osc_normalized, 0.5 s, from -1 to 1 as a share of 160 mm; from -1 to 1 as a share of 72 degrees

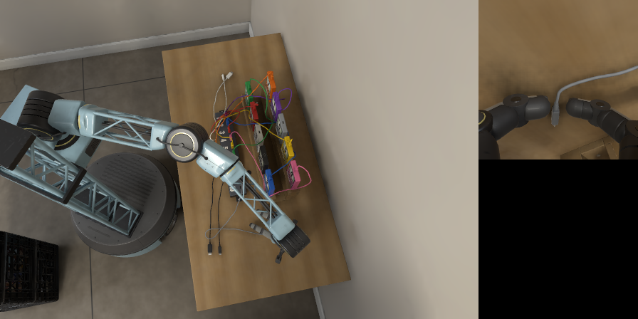R 84 -894 8, 23 8 -97, 5 99 10, 17, tips 0 -21 158, 30 125 157, 0 19 160, -30 125 157. Base. Camera -185 -818 1420, 32 14 -94, 39 -92 0

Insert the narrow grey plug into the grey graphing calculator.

[0.000, -0.001, -0.012, 0.000, 0.000, 0.000, 0.80, 0.000, 0.008, -0.002, 0.000, 0.000, 0.000, 0.000, -0.006, 0.000, 0.000, 0.000, 0.000, 0.000, 0.000, 0.000]
